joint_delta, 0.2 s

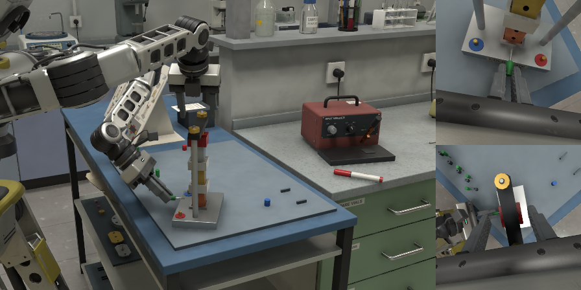R joints 106 9 -89 67 -67 79 -28, 502 64 273, 2 37 -93, 100 -4 0, 60. L joints 88 26 -118 126 -154 82 115, 420 66 54, 69 -4 -72, -4 -100 2, 10. Torso joints 435. Base. Camera 627 -1059 607, -6 94 -34, 100 7 0

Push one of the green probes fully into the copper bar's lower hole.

R491502496506495491500500 L500500500500501500499496 B500500500
